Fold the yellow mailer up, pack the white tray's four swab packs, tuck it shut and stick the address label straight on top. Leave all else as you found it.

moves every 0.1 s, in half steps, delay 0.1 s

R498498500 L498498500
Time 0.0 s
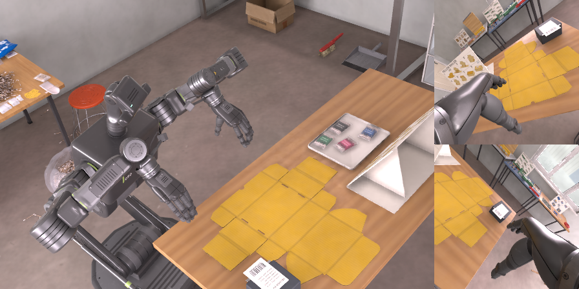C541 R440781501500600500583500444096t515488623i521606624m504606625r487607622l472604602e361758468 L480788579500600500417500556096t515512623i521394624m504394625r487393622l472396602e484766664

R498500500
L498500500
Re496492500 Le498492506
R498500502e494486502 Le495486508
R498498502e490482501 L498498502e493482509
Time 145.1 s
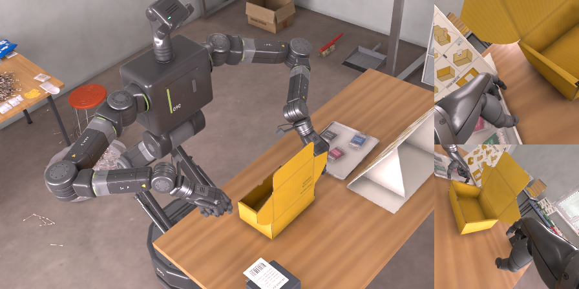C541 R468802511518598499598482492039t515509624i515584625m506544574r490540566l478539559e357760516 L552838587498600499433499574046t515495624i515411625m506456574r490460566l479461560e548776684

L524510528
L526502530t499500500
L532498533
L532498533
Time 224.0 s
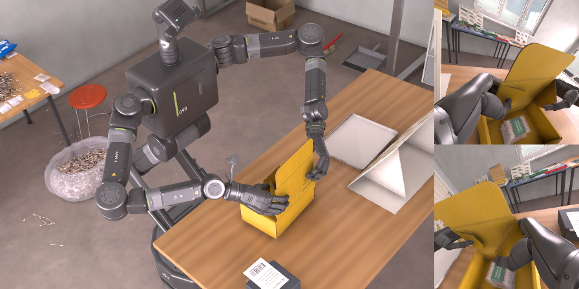C541 R516805528564553556566501425051t519512624i521577624m504579624r487580621l473584609e391776506 L539805549437553443433499574003t517456619i521438624m504438623r488431621l472433609e558751667

Rt496543487l500496501 Lt501485494
Rt498537491i500487499m501495499r501495500 Lt502480490i499516494m501505498r500503500
Rt498516498i500495500m500498500r500498500l500498500 Lt503476486i499518493m501506497r500504499
Rt501500500i500501500m500501500r500501500l500501500 Lt503475485i499519492m500507497r500504499
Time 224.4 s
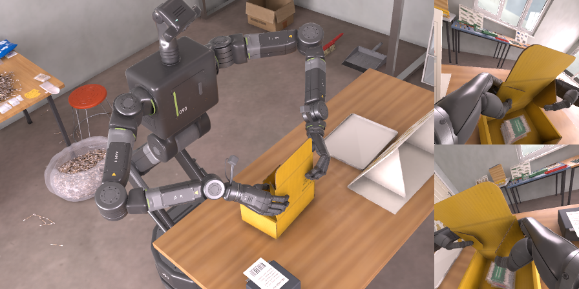C541 R516805528564553556566501425051t518512624i521577624m504579624r488581621l473584609e391776506 L539804549437553443433499574003t517456620i521438624m504438624r488434621l472437609e558751667

Rt500499500i500501500l500502500 Lt503473484i499522491m500510496r500503499
R500498504498498500500i500502500m500502500r500502500l500503500 Lr500502500l500503500
Rt499501500i500502500m500503500r500503500l500503500 Li501523491r500502500
Rt500499500i500503500m500504500r500504500l501501500 Ll500503500
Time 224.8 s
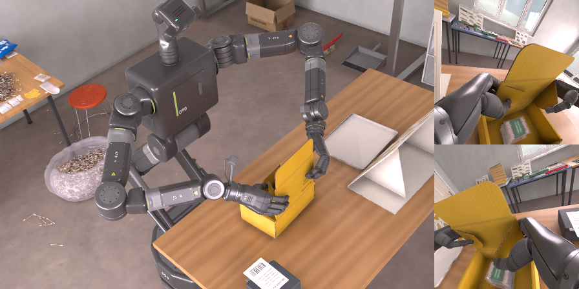C541 R515805528563553556566500425058t519508624i520580624m504581625r487582621l473587609e391776506 L539804549437553443433500574002t516456620i517438624m504438624r488438620l472439609e558751667

R493498491498492500500i500503500m500502500r500502500l500501500 L498500502500500500500
R484496477498486500500l500499500 L498500502
R487494465500490500500t499501500 Lt504472484i502524490m501511496r500502500
R499494466
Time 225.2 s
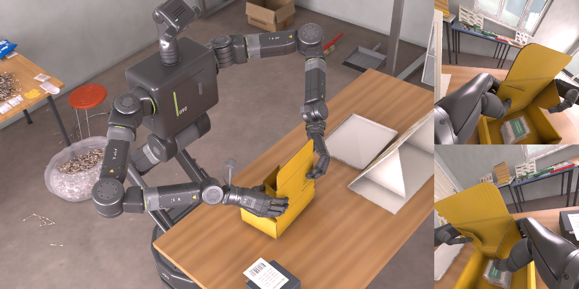C541 R513805525560553560571500430064t519505624i520583624m504584625r487585621l473587609e390771505 L539804549437553443433500574002t517456620i518438625m504438624r488439620l472441609e558752667

R514498479i500499500 Lt503473485i501524490r500502500l500501500
R525498492t496504500i501498501r500499500 Lt501480489i500520492m500508497
R528498498t497509500i501496501m500499500r500493500l499494500 Lt500478488
R524498496t498515500i500493500m500497500l499493500e528492498 Lt499473484i496521491r500501500
